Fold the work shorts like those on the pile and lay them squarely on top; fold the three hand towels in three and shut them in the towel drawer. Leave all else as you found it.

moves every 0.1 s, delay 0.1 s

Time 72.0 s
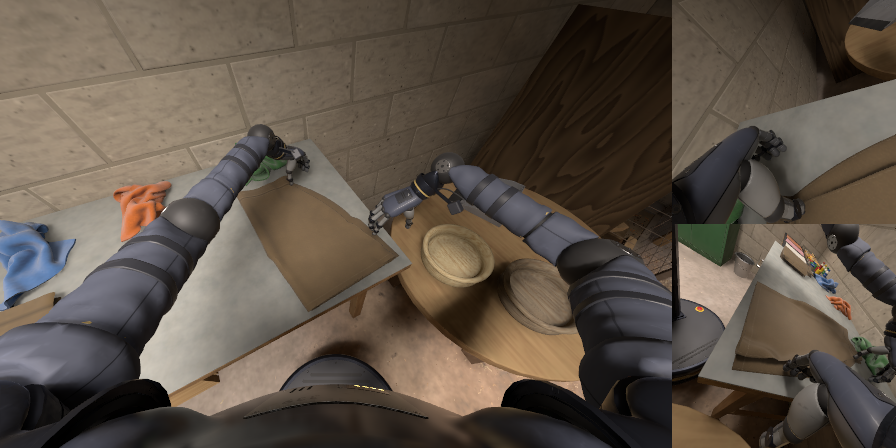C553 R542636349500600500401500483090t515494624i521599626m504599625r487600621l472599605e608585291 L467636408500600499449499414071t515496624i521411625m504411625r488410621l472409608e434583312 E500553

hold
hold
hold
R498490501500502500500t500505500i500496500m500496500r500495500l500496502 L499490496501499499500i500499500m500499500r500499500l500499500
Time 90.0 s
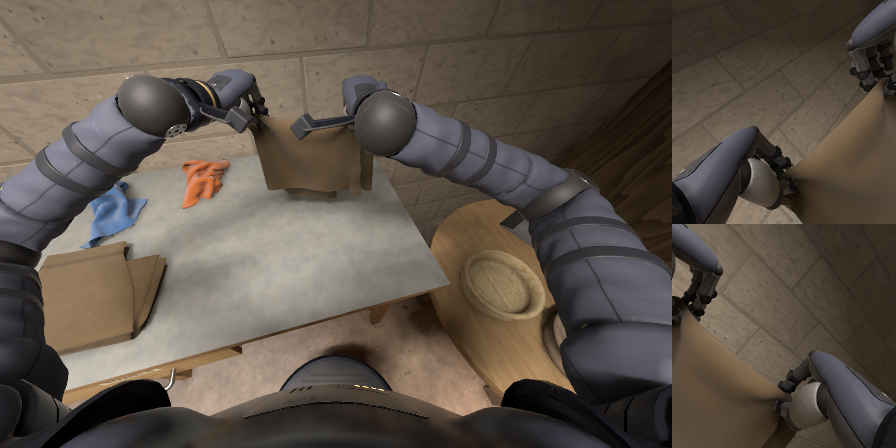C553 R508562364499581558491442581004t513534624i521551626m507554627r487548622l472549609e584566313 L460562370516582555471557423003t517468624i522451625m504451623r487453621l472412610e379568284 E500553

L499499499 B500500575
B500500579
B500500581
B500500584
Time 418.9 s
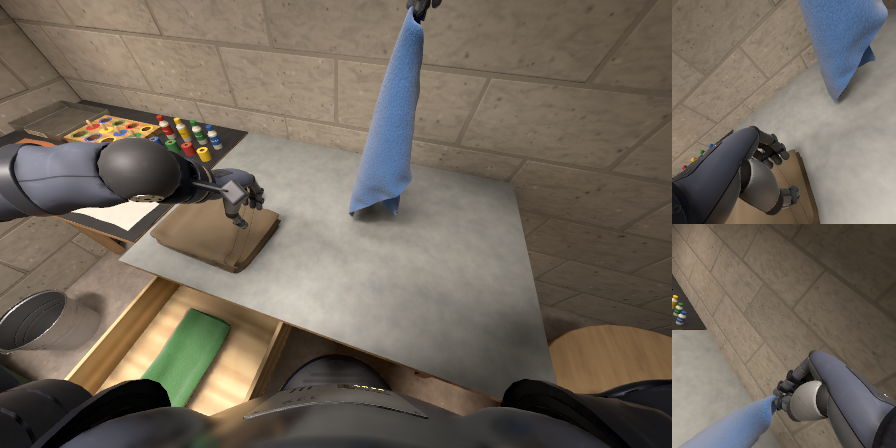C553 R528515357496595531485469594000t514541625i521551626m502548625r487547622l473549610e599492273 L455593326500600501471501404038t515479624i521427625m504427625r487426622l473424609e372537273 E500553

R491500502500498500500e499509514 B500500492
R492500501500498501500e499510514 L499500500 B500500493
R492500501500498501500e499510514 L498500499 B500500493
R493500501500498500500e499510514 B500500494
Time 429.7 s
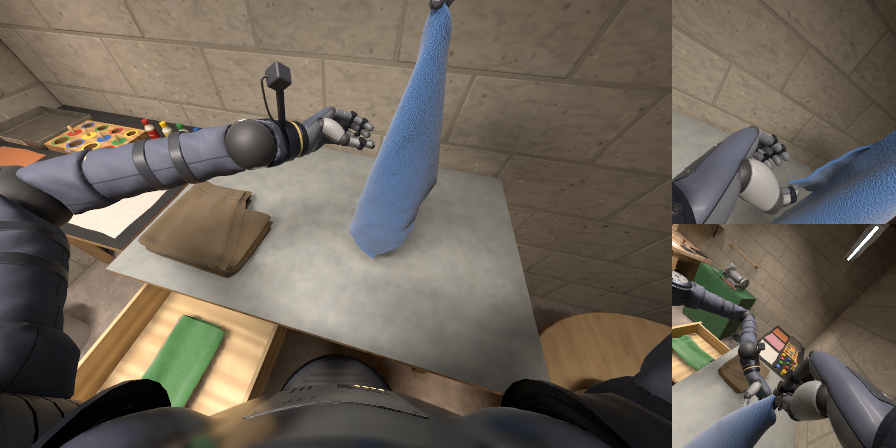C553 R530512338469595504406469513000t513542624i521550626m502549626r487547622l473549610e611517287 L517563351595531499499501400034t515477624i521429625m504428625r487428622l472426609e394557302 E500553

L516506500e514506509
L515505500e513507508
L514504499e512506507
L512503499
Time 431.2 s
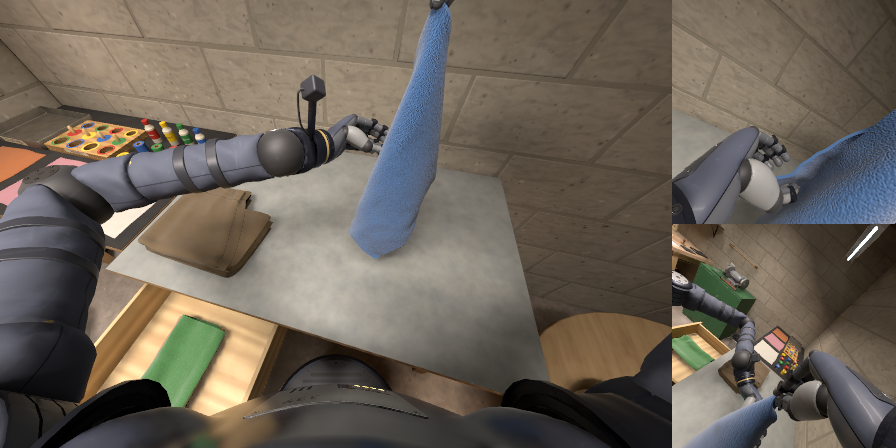C553 R530512338469595504406469513000t513542624i521550626m502549626r487547622l473549610e611517287 L526566351595531499499501400029t515475624i521432625m504431625r487431622l472429609e403561308 E500553

Lt500496500i500505500m500505500r500506500l500505500
Lt500496500i500505500m500505500r500506500l500505500
Lt500496500i500505500m500505500r500506500l500505500
Lt500496500i500505500m500505500r500506500l500505500
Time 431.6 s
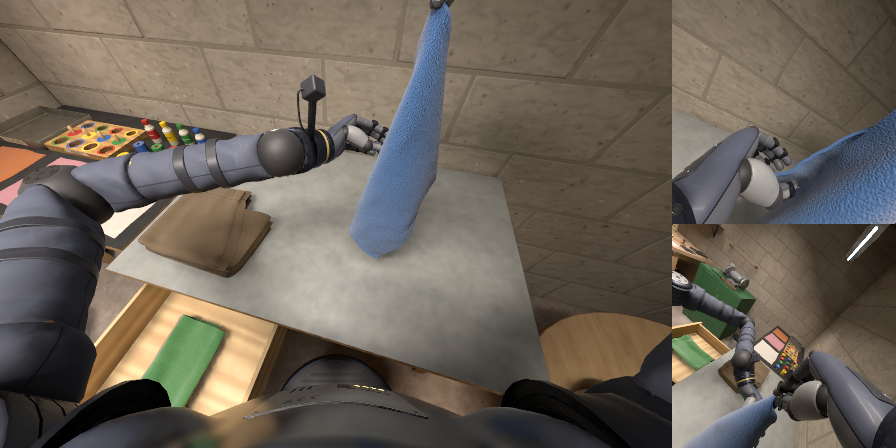C553 R530512338469595504406469513000t513542624i521550626m502549626r487547622l473549610e611517287 L526566351595531499499501400017t515470624i521439626m504438625r487440622l472437609e403561308 E500553

Lt500496500i500506500m500505500r500506500l500504500
Lt500496500i500506500m500505500r500506500l500505500
Lt500496500i500506500m500505500r500506499l500505500
Lt500495500i500506500m500505500r501506499l500505500
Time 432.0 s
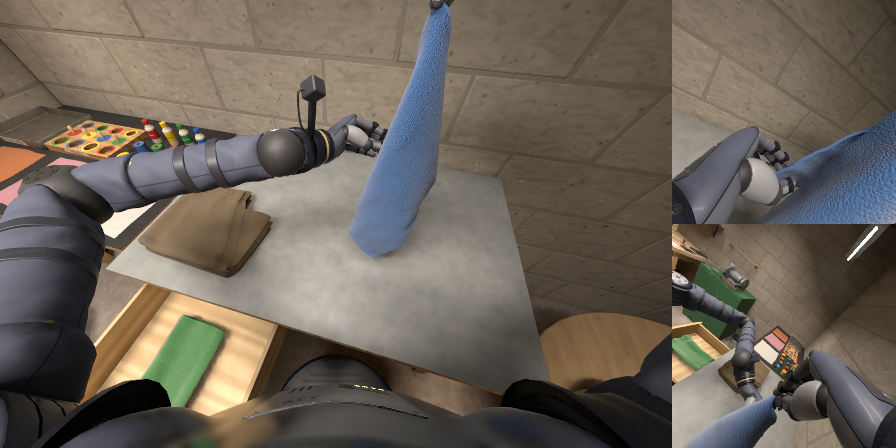C553 R530512338469595504406469513000t513542624i521550626m502549626r487547622l473549610e611517287 L526566351595531499499501400007t515466624i521445626m504444625r487446622l472442609e403561308 E500553

Lt500495500i500506499m500505500r501506500l501505500
Lt500494500i500507498m500505500r500504500l501505500
Lm500506499l500505500
Lt500490497i499507498m500503498
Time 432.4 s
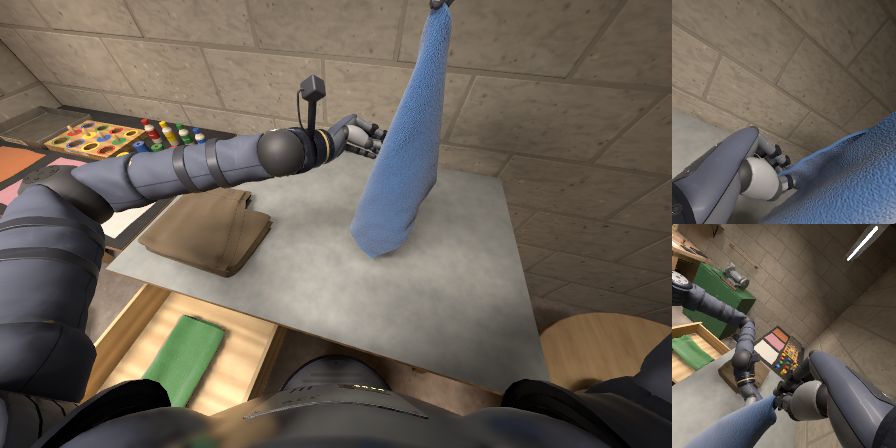C553 R530512338469595504406469513000t513542624i521550626m502549626r487547622l473549610e611517287 L526566351595531499499501400002t515465626i522448626m504448627r487453622l472449609e403561308 E500553

Lt502476491i498514494m500507496l500502500
Lt504465484i497520491m501510495
Lt505461481i498522490m501511495
L500500499m501511494
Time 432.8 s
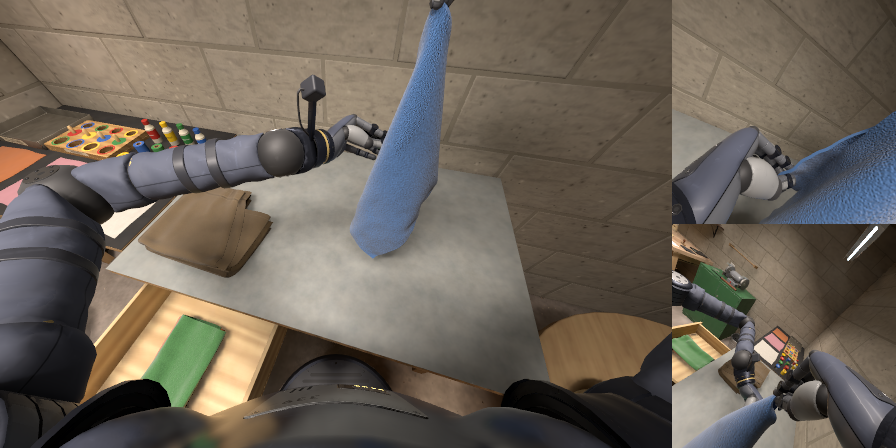C553 R530512338469595504406469513000t513542624i521550626m502549626r487547622l473549610e611517287 L526566351595531499499501400000t516464626i522448626m504450626r487453622l472451609e403561308 E500553

hold
hold
L501500499
hold
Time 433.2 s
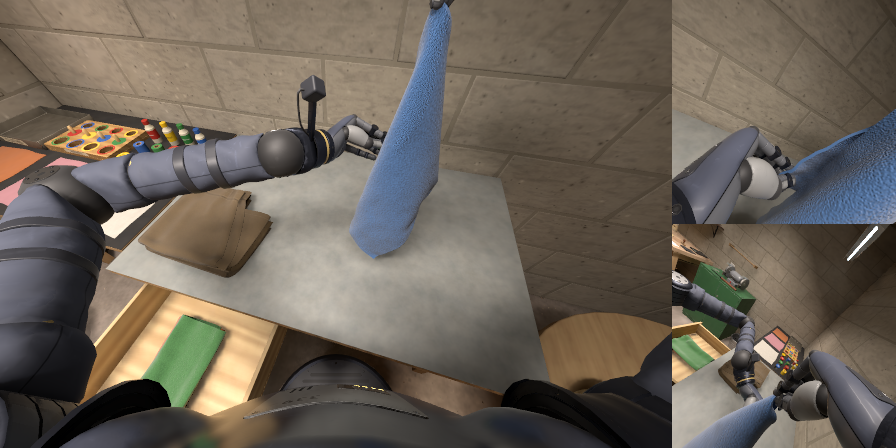C553 R530512338469595504406469513000t513542624i521550626m502549626r487547622l473549610e611517287 L526566351595531499499501400000t515464626i521449626m503450626r487453622l472451609e403561308 E500553

hold
L500500498
hold
L500499499
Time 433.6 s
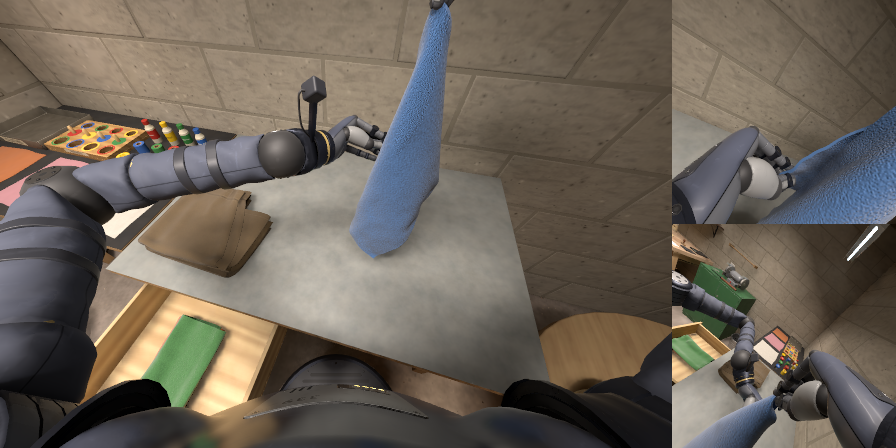C553 R530512338469595504406469513000t513542624i521550626m502549626r487547622l473549610e611517287 L527566350595531499499501400000t515464626i521449626m503450626r487453621l472451609e404562308 E500553

L501499499499499500500
hold
hold
L500500499
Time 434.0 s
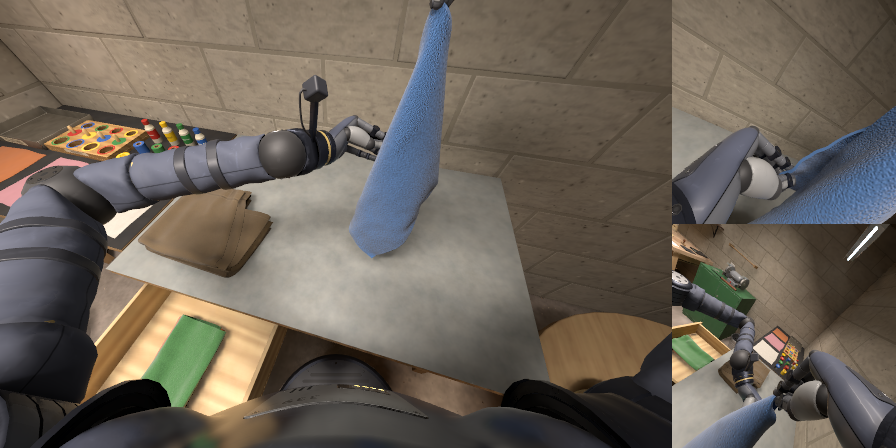C553 R530512338469595504406469513000t513542624i521550626m502549626r487547622l473549610e611517287 L527566350595531500500500400000t515464626i521449626m503450626r487453622l472451609e404562308 E500553

hold
L500500499
L501500499
hold
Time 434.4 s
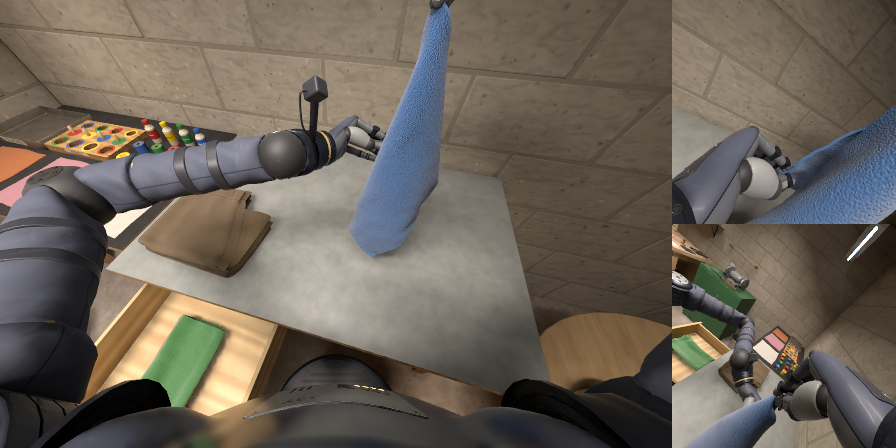C553 R530512338469595504406469513000t513542624i521550626m502549626r487547622l473549610e611517287 L527566350595531500500500400000t515464626i521449626m503450626r487453622l472451609e404562308 E500553

hold
L500500499
hold
hold
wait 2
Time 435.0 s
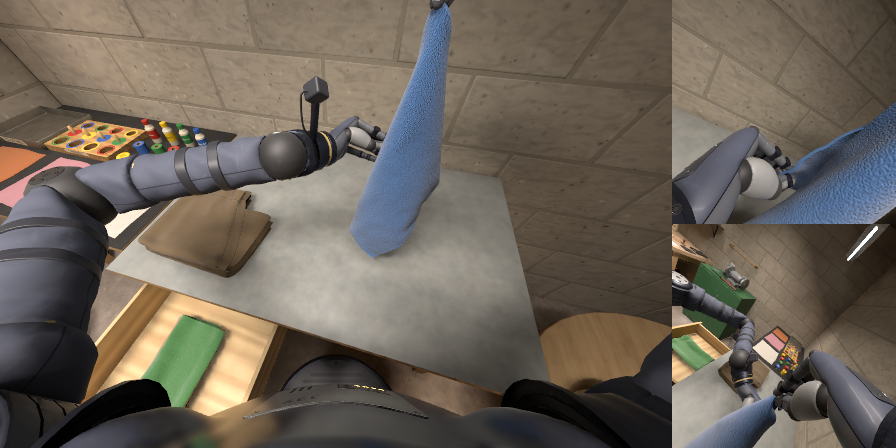C553 R530512338469595504406469513000t513542624i521550626m502549626r487547622l473549610e611517287 L527566350595531500500500400000t515464626i521449626m503450626r487453621l472451609e404562308 E500553

hold
R501503500 L493499500500500501500
R501506501 L486498500500500502500
R502510501500500501500 L479496499500500504500
R503512501 L475494499500501506500e481475489
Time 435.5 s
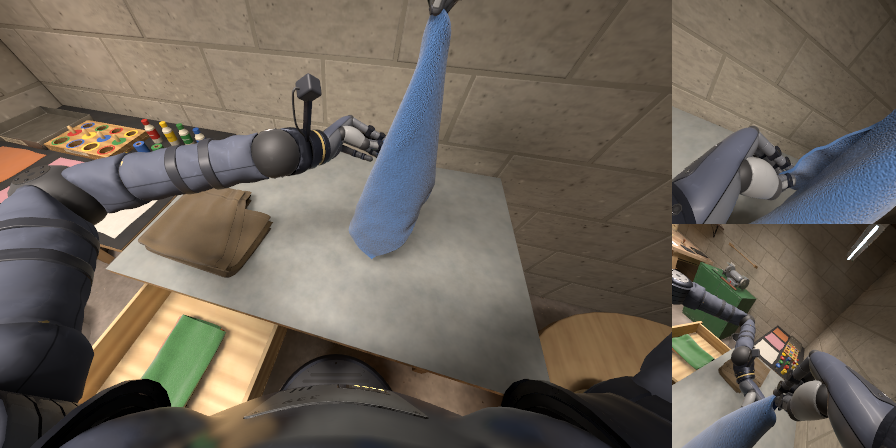C553 R531514339469595504406469513000t513542624i521550626m502549626r487547622l473549610e612519287 L522566349594534500500500400000t515464626i521449626m503450626r487453621l472451609e400559305 E500553

R505514501501500502500e505504499 L473492500500501507500e478469486
R507516502e509505493 L473490499500500508500e480469485
R508516502500500502500e509507493 L474489498501500509500e482470485
R508515501500499502500 L476487498502500510500e486470485
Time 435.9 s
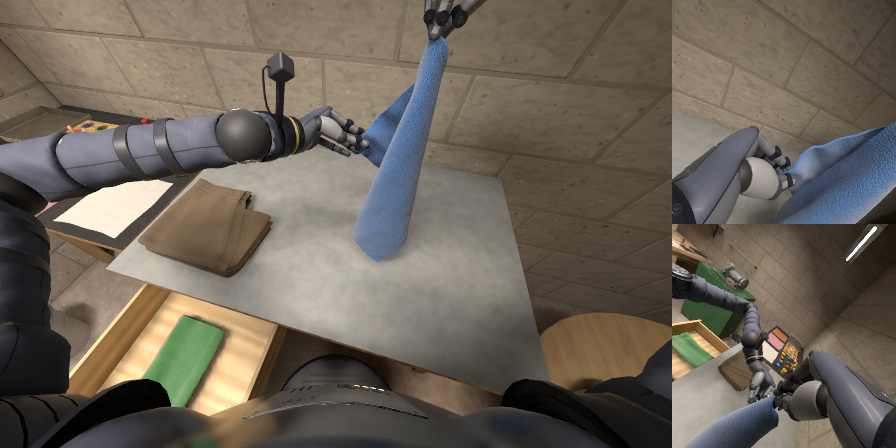C553 R533520340467594505407467513000t513542624i521550626m502549626r487547622l473549610e615521285 L512563349590543500500500400000t515464626i521449626m503450626r487453621l472451609e393550301 E500553

R511516501500499502500e510508492 L477484497503499511500
R514515502501500502500e511506489 L478480497504498513500
R516515502501500502500e511507489 L480476496505498514500
R516515501500500503500e510508490 L482473495505498514500
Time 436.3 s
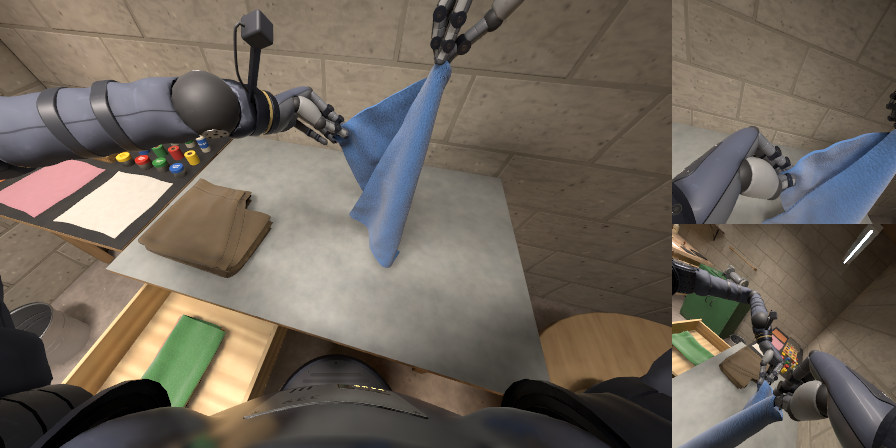C553 R538527340464593505408464512000t513542624i521550626m502549626r487547622l473549610e620524281 L502556348582558504501505400000t515464626i521449626m503450626r487453621l472451609e388537295 E500553

R515515501500500503500e510506489 L485472496505498514500
R512515501500500502500 L488472496505498514500t504461481
R508515501500500502500 L493473496506498513500
R504516500500500503500 L497474496506498513500i498523489
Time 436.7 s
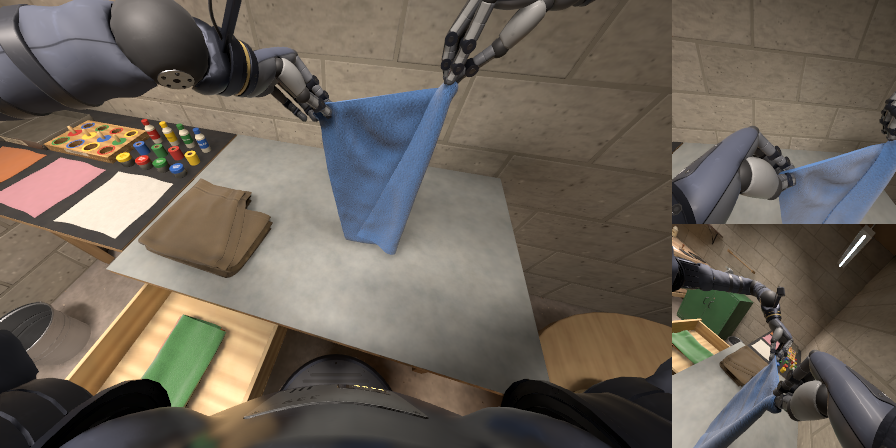C553 R544534341460592505409460512000t513542624i521550626m502549626r487547622l473549610e624528277 L495544347567574513502515401000t515464626i521448626m503450626r487453621l472451609e388523289 E500553

R501515500501500504500e506506493 L500474496507498513500
R499515500501500504500e505504493 L501473496507499513500
R498514499501500504500e504505495 L502473496507499513500
R497515499500500504500e504505496 L502473496507499513500i498523489
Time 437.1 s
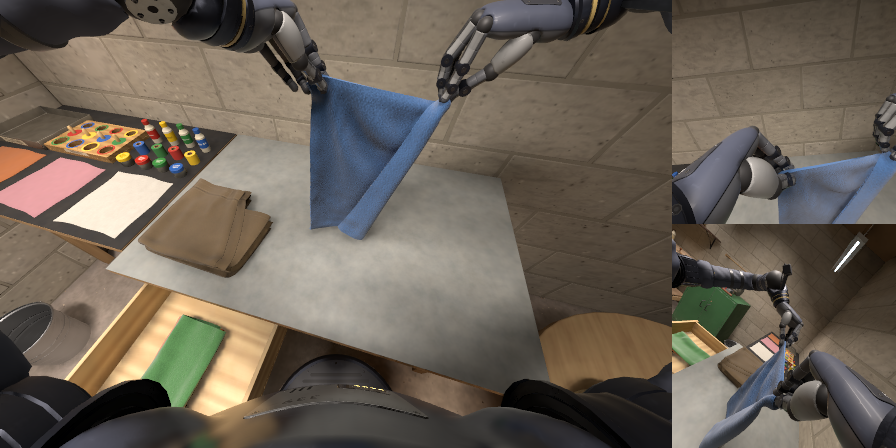C553 R543540341455589506412455511000t513542624i521550626m502549626r487547622l473549610e626530274 L494533345551583522501525403000t515463626i521448626m503450626r487453621l472451609e393513288 E500553

R496515500500500504500e503504497 L502474497508499512500
R495516501501500504500e502505499 L502474497508499512500
R490517500501500505500 L504475498507499511500
R486517499501500506500 L507474497507500510500
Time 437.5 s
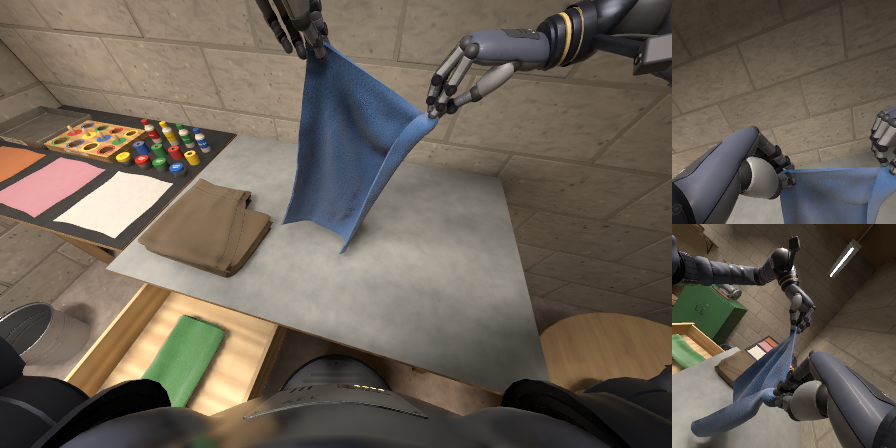C553 R541546341450586507414450511000t513542624i521550626m502549626r487547622l473549610e627532273 L495523345537588531497534406000t516463625i521448626m503450626r487453621l472451609e398506287 E500553

R481517500501500505500 L509476497507500508500
R478516500500500505500 L509477497507500507500e516482494
R479514500500500504500 L508482497506500506500
R484510499 L506486497504500504500
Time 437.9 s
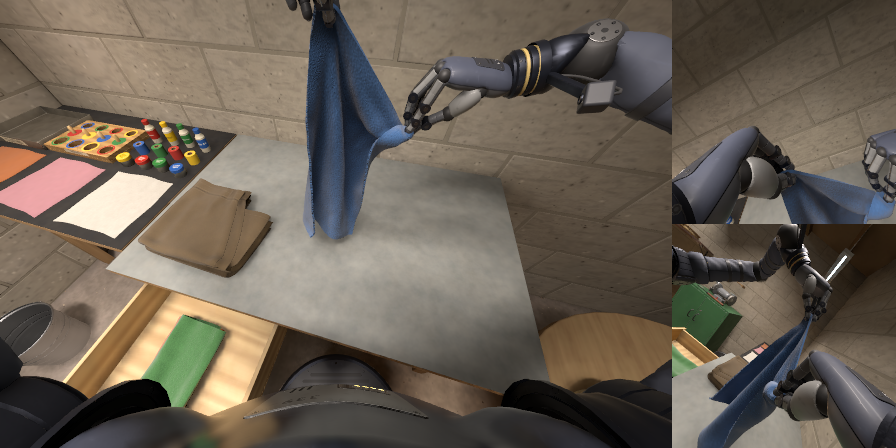C553 R532553341443582507419443510000t513542624i521550626m502549626r487547622l473549610e627536275 L498514344526588539492542410000t516463625i521448626m503450625r487453621l472451609e405498285 E500553

R491507499 L503491499
L500495500501500500500
hold
hold
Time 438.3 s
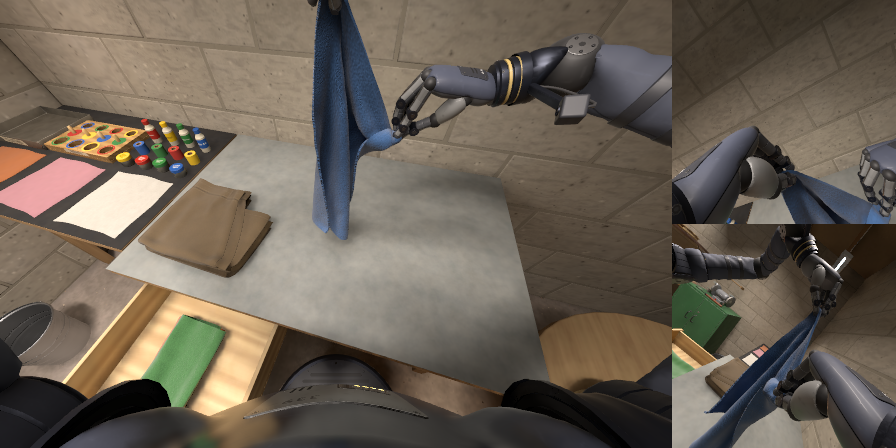C553 R529554341442581508419442510000t513542624i521551626m502549626r487547622l473549610e626536277 L500512343523588541491544411000t516463625i521448626m503450625r487453621l472451609e408496285 E500553

R501502500
hold
hold
hold
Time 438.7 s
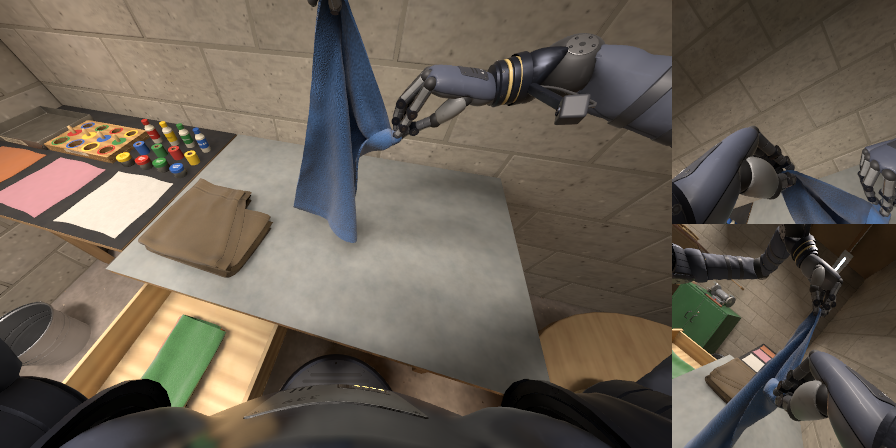C553 R529554341442581508419442510000t513542624i521551626m502549626r487547622l473549610e626536277 L500512343523588541491544411000t516463625i521448626m503450625r487453621l472451609e408496285 E500553

hold
hold
hold
hold
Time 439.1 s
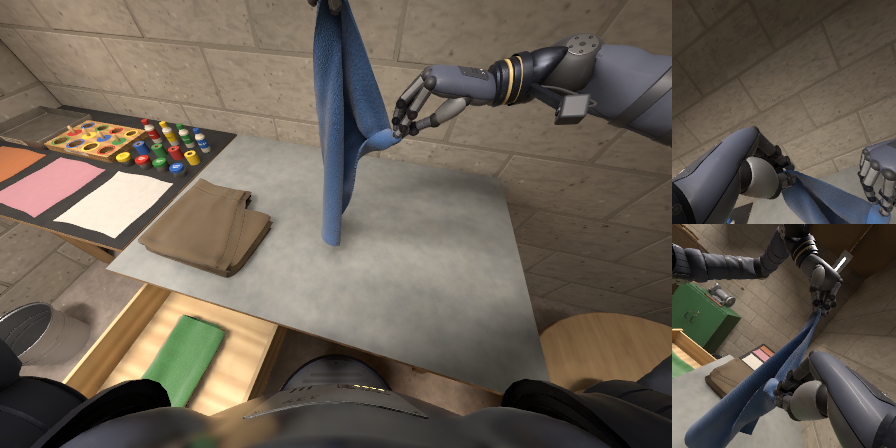C553 R529554341442581508419442510000t513542624i521551626m502549626r487547622l473549610e626536277 L500512343523588541491544411000t516463625i521448626m503450625r487453621l472451609e408496285 E500553

hold
hold
hold
hold
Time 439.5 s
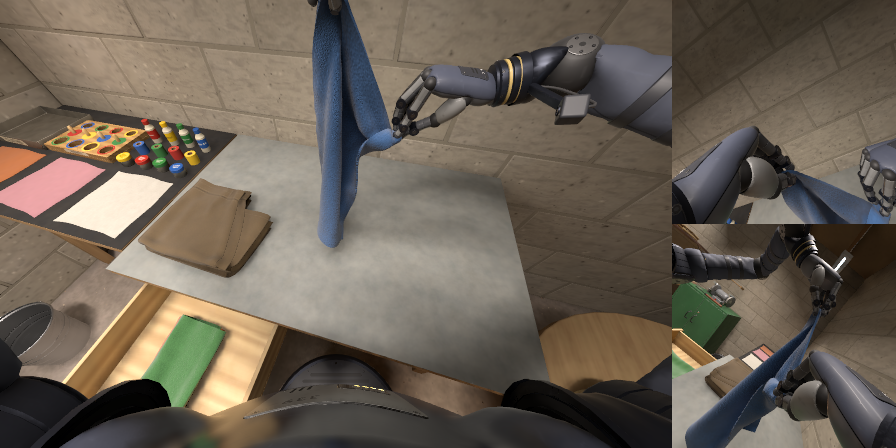C553 R529554341442581508419442510000t513542624i521551626m502549626r487547622l473549610e626536277 L500512343523588541491544411000t516463625i521448626m503450625r487453621l472451609e408496285 E500553

hold
hold
hold
hold
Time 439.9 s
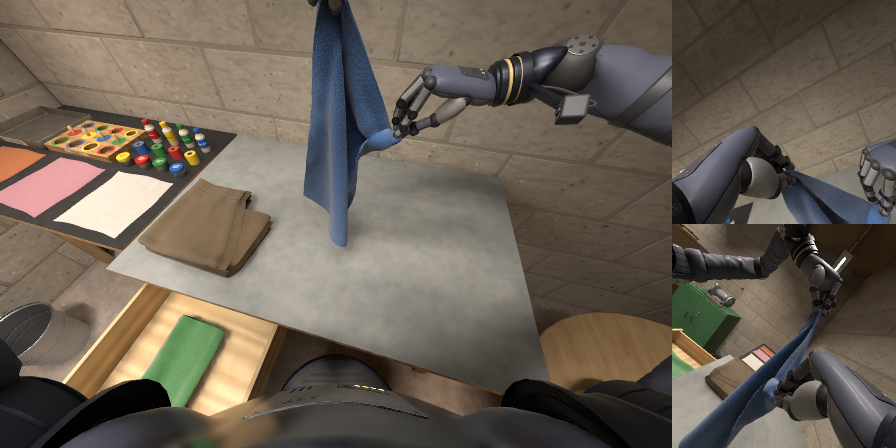C553 R529554341442581508419442510000t513542624i521551626m502549626r487547622l473549610e626536277 L500512343523588541491544411000t516463625i521448626m503450625r487453621l472451609e408496285 E500553

hold
hold
hold
R500503500
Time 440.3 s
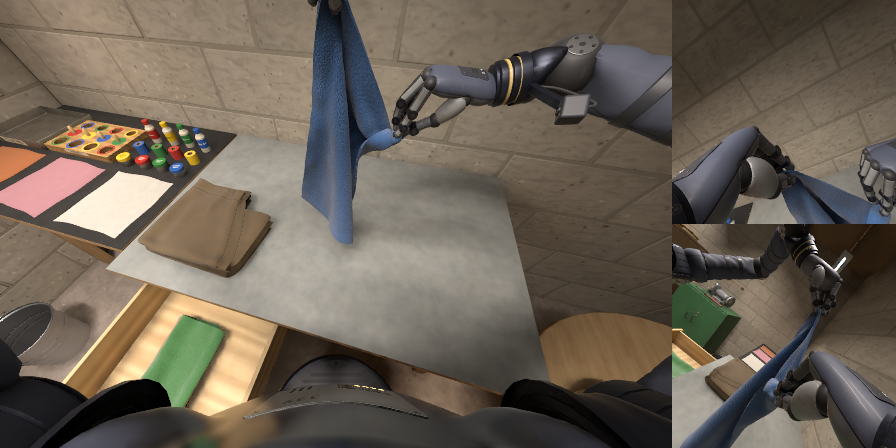C553 R529554341442581508419442510000t513542624i521551626m502549626r487547622l473549610e626536277 L500512343523588541491544411000t516463625i521448626m503450625r487453621l472451609e408496285 E500553

R500504500500501500500t505522490i499489495m502496496r500506501l499505500
R500505500t503497498i500509501m502512499r499515501l497519501
R500504501t502479501i499519500m501518500r500523500l499524500
R500503501499501499500t502476501i499518500m502517499r500517500
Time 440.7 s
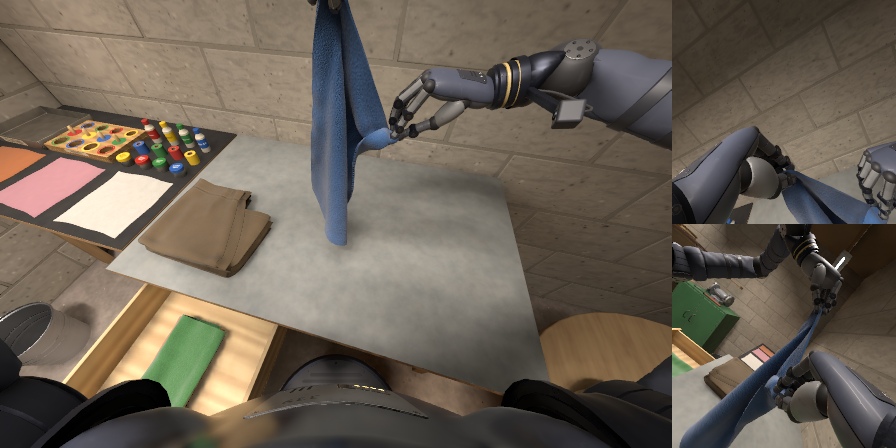C553 R529555341442581508420441511001t514542623i522556627m502558626r487558623l471561611e627536277 L500511343524588542491545411000t516463625i521448626m503450625r487453621l472451609e408496285 E500553

R499502500t500482501i499516499m502514499r501508499
R499502499500501499500t500494500i500506499m501507499r501505499l501504499
R499502499500501499500m500502500
R499502500500502499500r500503500
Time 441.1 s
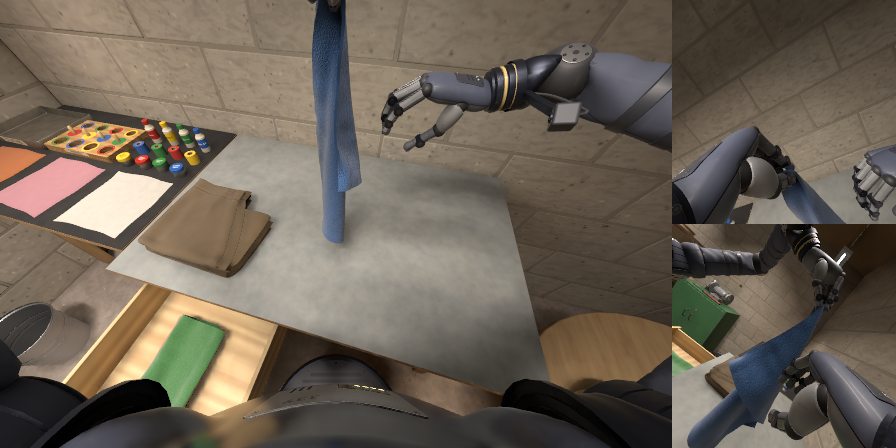C553 R529557341443582509419442512039t515520625i521574626m504574625r488572621l472575609e626536277 L500511343524588541491544411000t516463625i521448626m503450625r487453621l472451609e408496284 E500553

R499503500
R499502500
R499502500500501499500
R499502500
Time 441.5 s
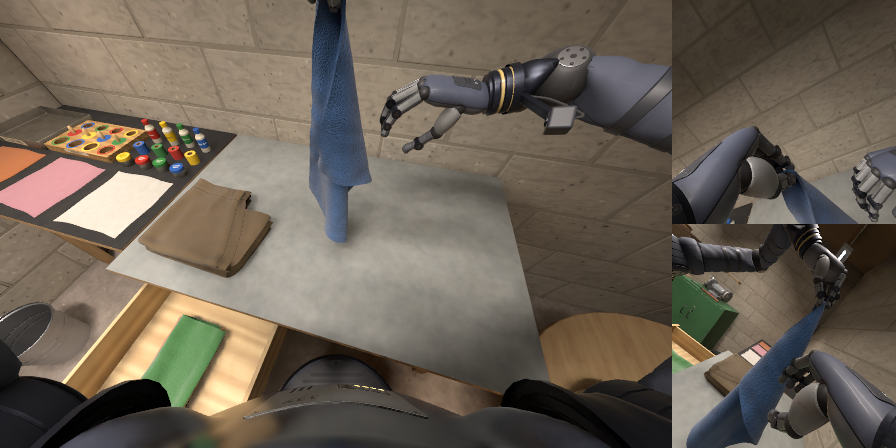C553 R528558341444582510419443514038t515520625i521574625m504574625r488574622l472576609e627536277 L500511343524588541491544411000t516463625i521448626m503450625r487453621l472451609e408496285 E500553

R499501500500501500500
hold
hold
R500500499
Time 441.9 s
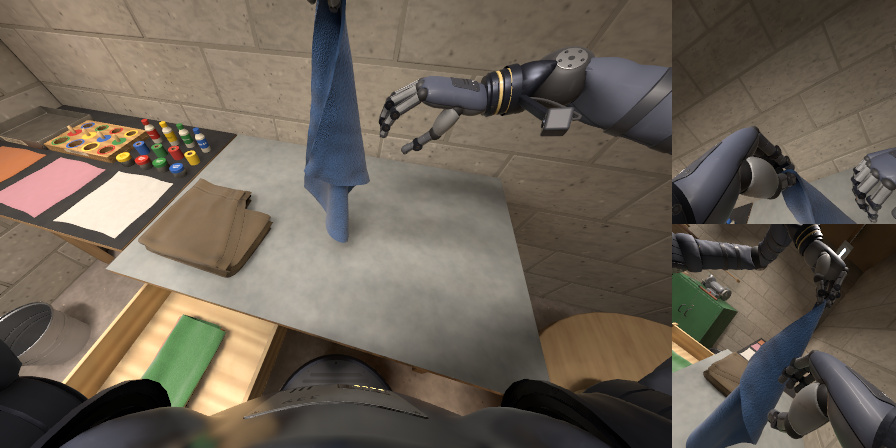C553 R528558341444582510419443515038t515520625i521574625m504574625r488574622l472576609e627536276 L500511343524588541491544411000t516463625i521448626m503450625r487453621l472451609e408496285 E500553

hold
hold
hold
R506498500500502499500
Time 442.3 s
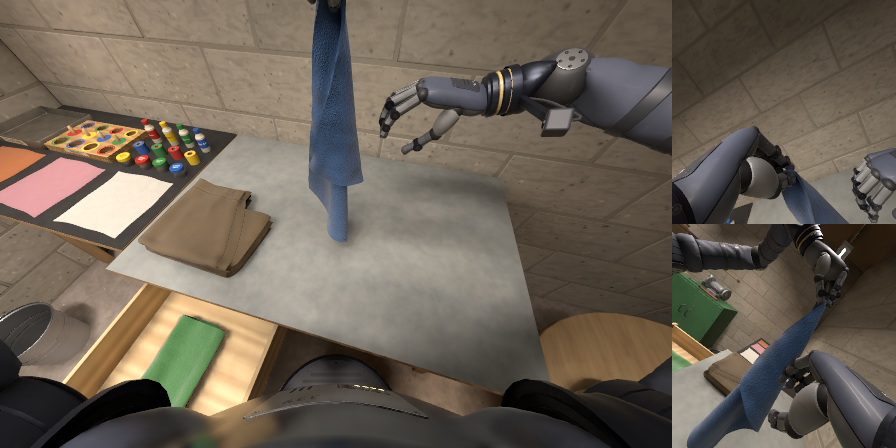C553 R528558341444582510419443515038t515520625i521574625m504574625r488574622l472576609e627536276 L500511343524588541491544411000t516463625i521448626m503450625r487453621l472451609e408496285 E500553

R513495499499505498500
R520493498499508497500
R526492497499510496500
R530494498498512495500
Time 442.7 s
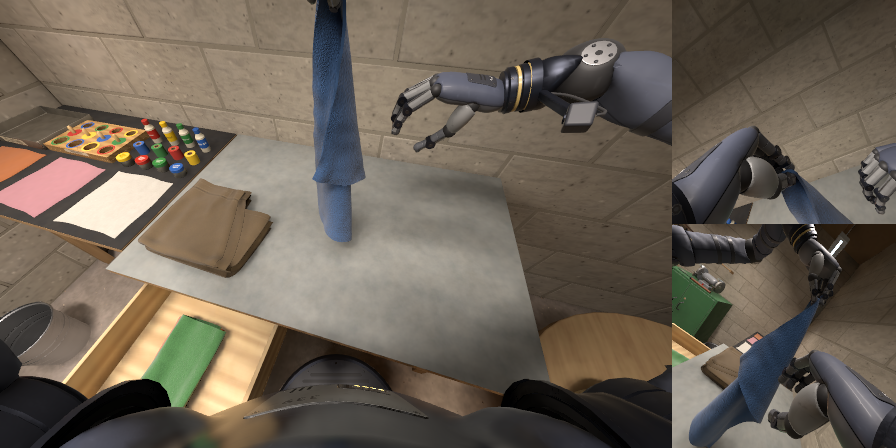C553 R535556341448584514419446522038t515520625i521574625m504574625r488574622l472576609e629535272 L500511343524588541491544411000t516463625i521448626m503450625r487453621l472451609e408496284 E500553

R532496498498513495500
R532498499498514495500
R532500499497515495500
R533501499497516495500
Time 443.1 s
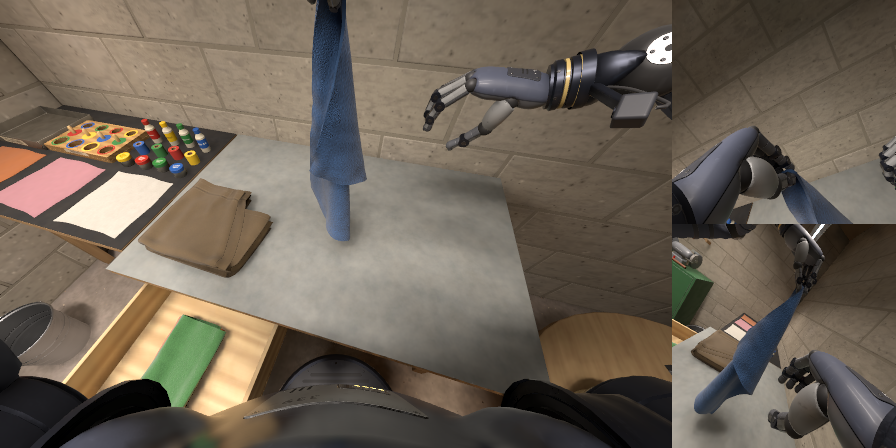C553 R549555341458588521421453540038t515520625i521574625m504573625r487574622l472576609e633535260 L500511343524588541491544411000t516463625i521448626m503450625r487453621l472451609e408496285 E500553

R533502499497515495500
R531502499497515496500
R528503499498513496500
R522504500499511496500
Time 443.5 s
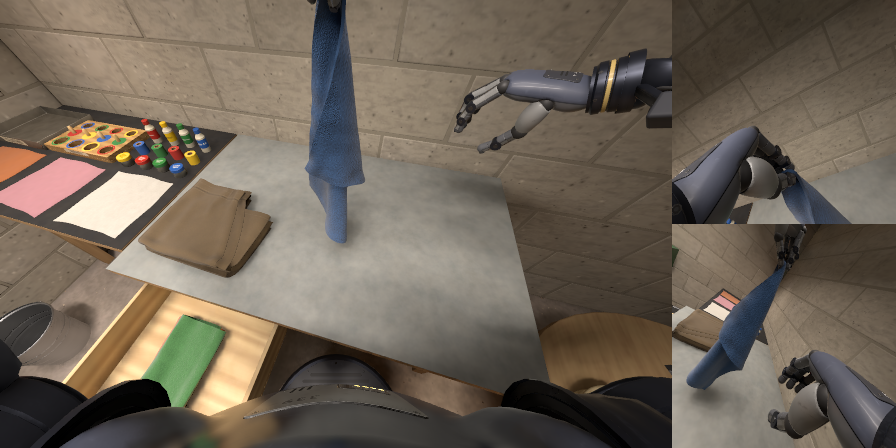C553 R563556340468591525430459559038t515520625i521574625m504573625r487574622l472576609e637539251 L500511343524588541491544411000t516463625i521448626m503450625r487453621l472451609e408496285 E500553

R517504500498508497500
R509502500
hold
hold
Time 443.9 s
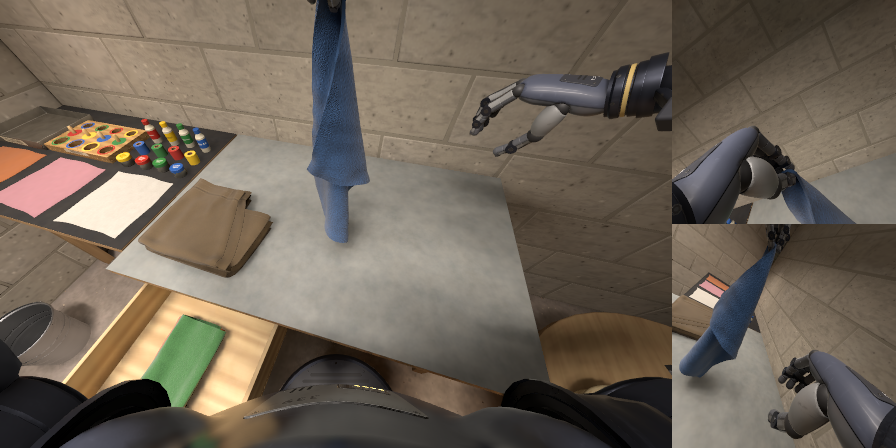C553 R569557340473593526435463566038t515520625i521574625m504573625r487574622l472576609e638542247 L500511343524588541491544411000t516463625i521448626m503450625r487453621l472451609e408496285 E500553

hold
hold
hold
hold
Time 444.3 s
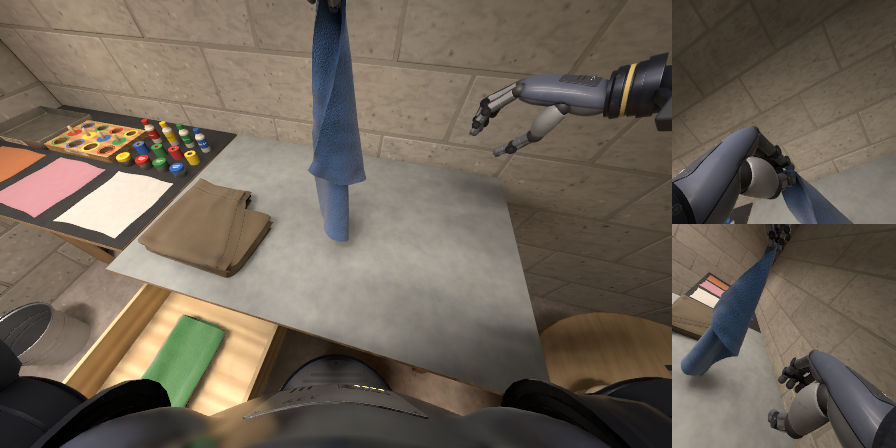C553 R569557340474593526435463566038t515520625i521574625m504573625r487574622l472576609e638542247 L500511343524588541491544411000t516463625i521448626m503450625r487453621l472451609e408496285 E500553

hold
hold
hold
hold
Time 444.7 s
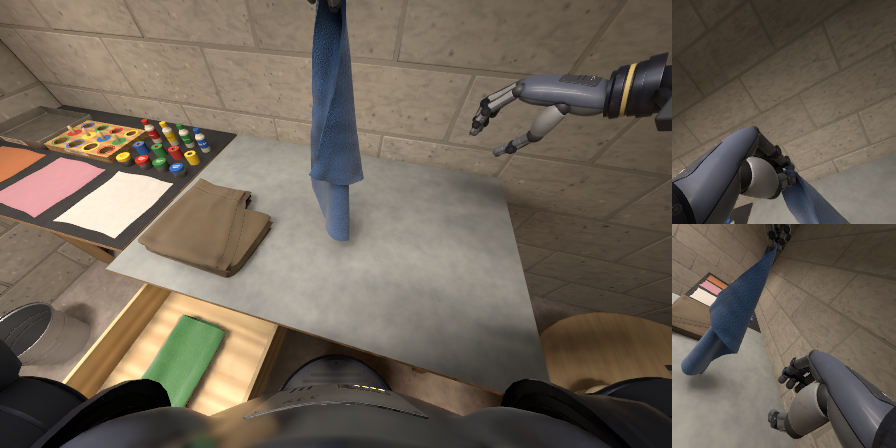C553 R569557340474593526435463566038t515520625i521574625m504573625r487574622l472576609e638542247 L500511343524588541491544411000t516463625i521448626m503450625r487453621l472451609e408496285 E500553

hold
hold
hold
hold
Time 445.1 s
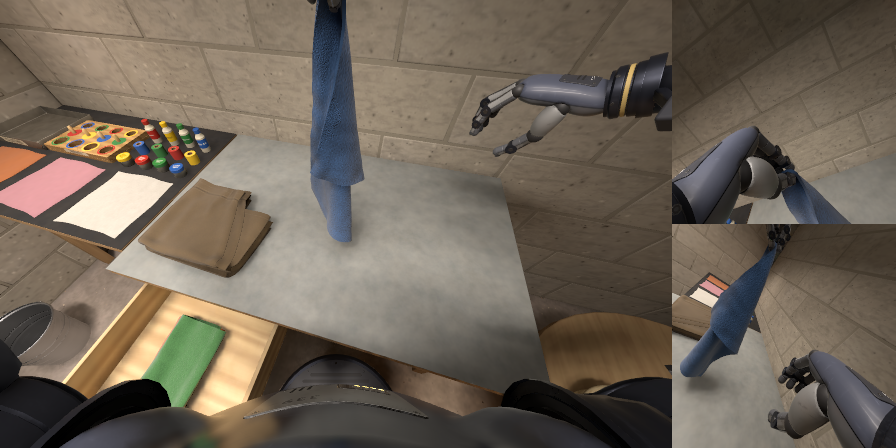C553 R569557340474593526435463566038t515520625i521574625m504573625r487574622l472576609e638542247 L500511343524588541491544411000t516463625i521448626m503450625r487453621l472451609e408496285 E500553

hold
hold
hold
hold
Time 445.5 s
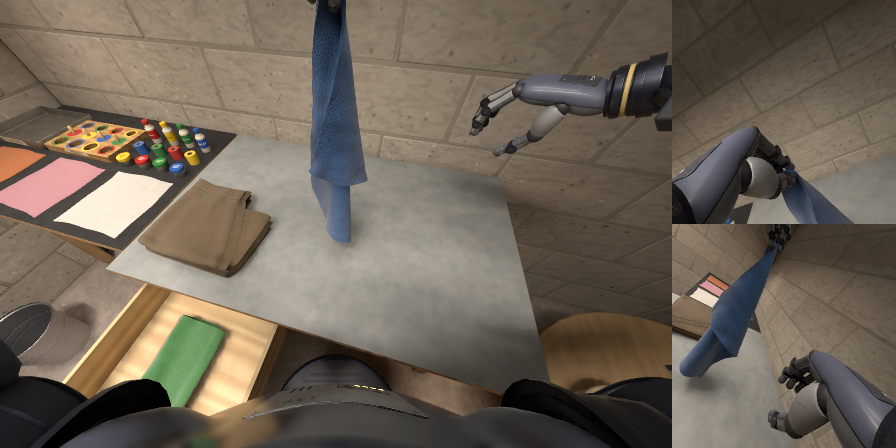C553 R569557340474593526435463566038t515520625i521574625m504573625r487574622l472576609e638542247 L500511343524588541491544411000t516463625i521448626m503450625r487453621l472451609e408496285 E500553

hold
hold
hold
hold
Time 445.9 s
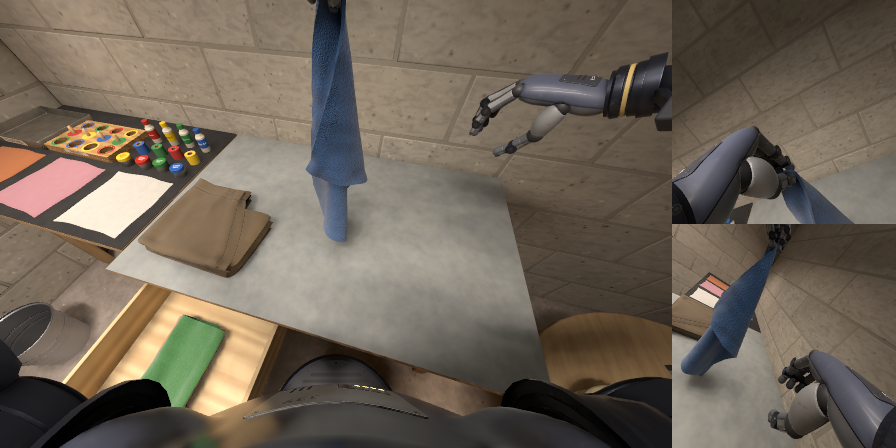C553 R569557340474593526435463566038t515520625i521574625m504573625r487574622l472576609e638542247 L500511343524588541491544411000t516463625i521448626m503450625r487453621l472451609e408496285 E500553

hold
hold
hold
hold
hold
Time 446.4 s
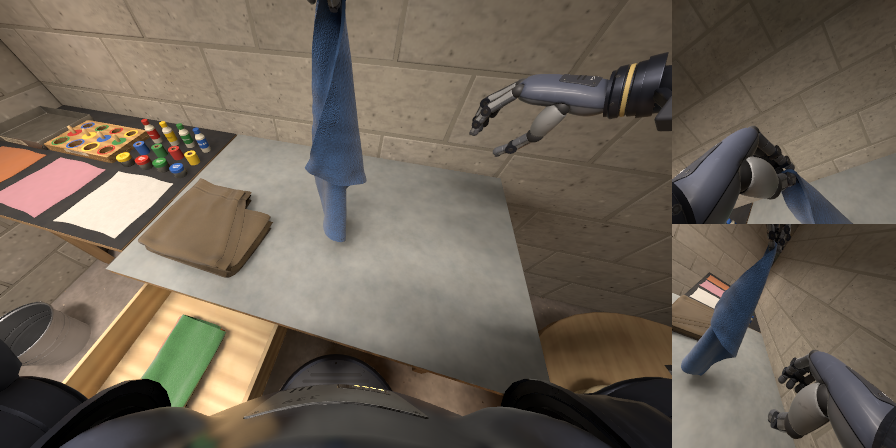C553 R569557340474593526435463566038t515520625i521574625m504573625r487574622l472576609e638542247 L500511343524588541491544411000t516463625i521448626m503450625r487453621l472451609e408496285 E500553

hold
hold
hold
hold
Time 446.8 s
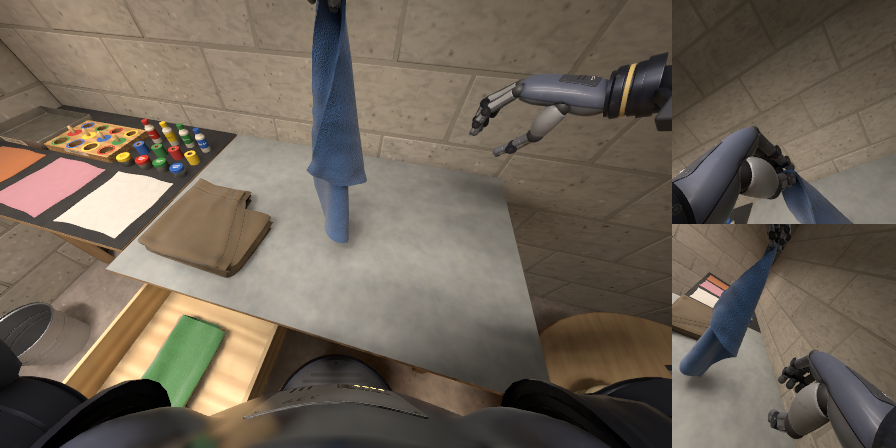C553 R569557340474593526435463566038t515520625i521574625m504573625r487574622l472576609e638542247 L500511343524588541491544411000t516463625i521448626m503450625r487453621l472451609e408496285 E500553

hold
hold
hold
hold
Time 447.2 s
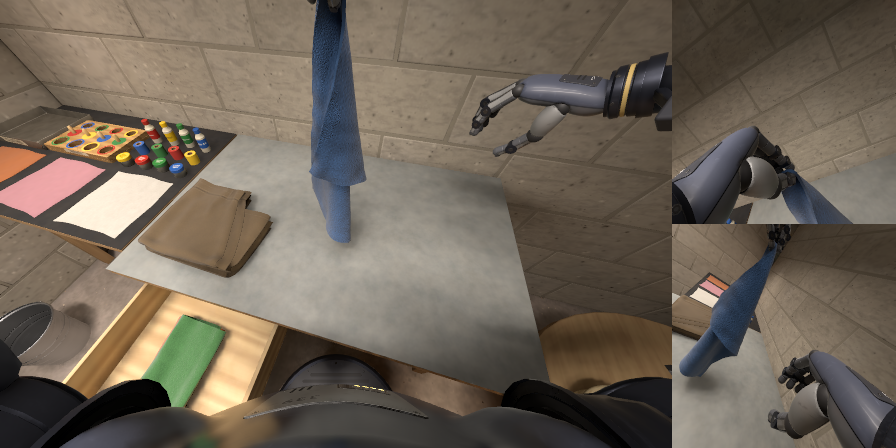C553 R569557340474593526435463566038t515520625i521574625m504573625r487574622l472576609e638542247 L500511343524588541491544411000t516463625i521448626m503450625r487453621l472451609e408496285 E500553

hold
hold
hold
hold
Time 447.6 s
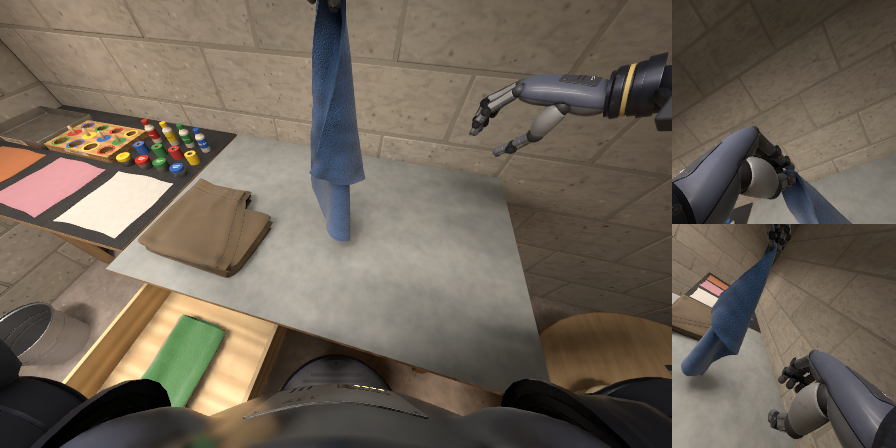C553 R569557340474593526435463566038t515520625i521574625m504573625r487574622l472576609e638542247 L500511343524588541491544411000t516463625i521448626m503450625r487453621l472451609e408496285 E500553

hold
hold
hold
hold
hold
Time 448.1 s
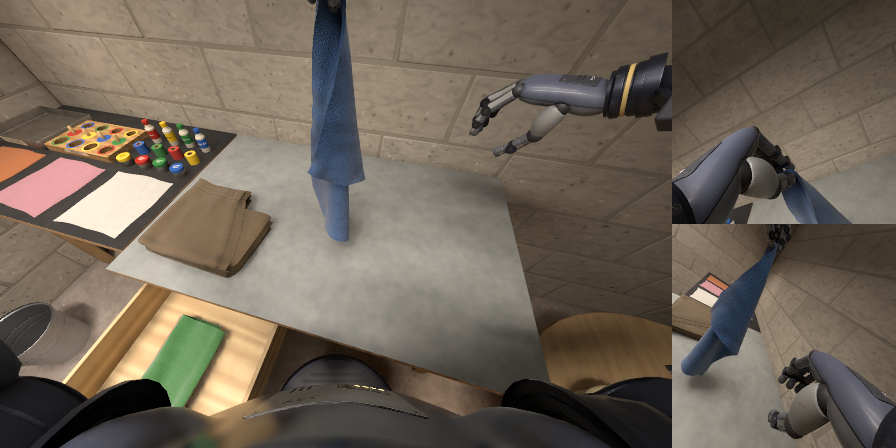C553 R569557340474593526435463566038t515520625i521574625m504573625r487574622l472576609e638542247 L500511343524588541491544411000t516463625i521448626m503450625r487453621l472451609e408496285 E500553

hold
hold
hold
hold
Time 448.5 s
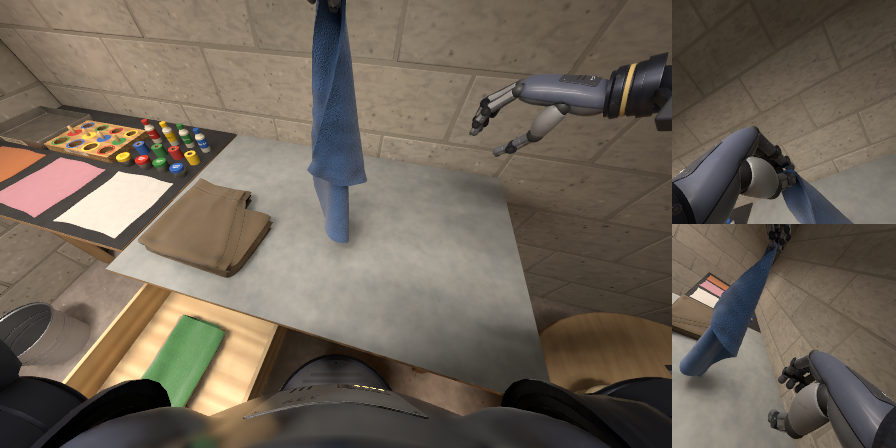C553 R569557340474593526435463566038t515520625i521574625m504573625r487574622l472576609e638542247 L500511343524588541491544411000t516463625i521448626m503450625r487453621l472451609e408496285 E500553

hold
hold
hold
hold
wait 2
